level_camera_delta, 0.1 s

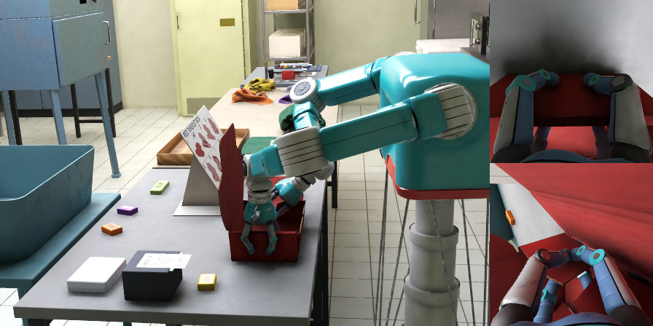R 27 675 1803, -74 67 5, 42 51 -75, 1, tips 0 -6 122, 6 0 122, 0 8 124, -7 0 122. L 11 676 1565, -1 100 1, -80 -1 -60, 48, tips 0 29 123, 29 0 123, 0 -32 124, -31 0 123. Base. Camera 714, -1 28 96, 100 4 0

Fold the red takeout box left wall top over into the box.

R500512500500499499499t500528475i465500462m500459457r536500463 L498503497498500507452t500471485i462500476m500541475r539500476 B500500500
